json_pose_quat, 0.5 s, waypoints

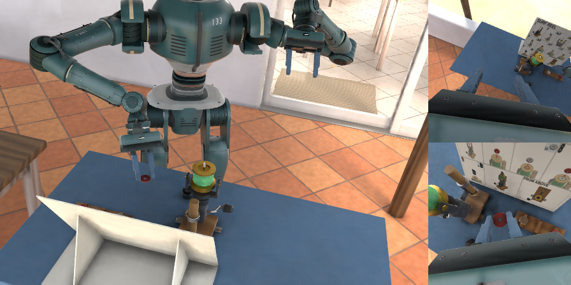R 516 -198 169, 55 10 -83, 19 -98 1, 29. L 399 267 435, 69 -18 -70, -25 -97 -1, 68. Base. Camera 1524 -261 970, -81 20 -56, 19 98 9
{"right": {"position": [0.516, -0.198, 0.169], "rotation": [0.025, -0.952, -0.091, -0.292], "gripper": 0.029}, "left": {"position": [0.399, 0.267, 0.435], "rotation": [0.047, 0.914, -0.118, 0.385], "gripper": 0.068}, "base": [0.000, 0.000, 0.000]}

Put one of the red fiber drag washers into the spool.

{"right": {"position": [0.529, -0.087, 0.251], "rotation": [0.051, -0.942, -0.163, -0.288], "gripper": 0.000}, "left": {"position": [0.398, 0.267, 0.435]}}
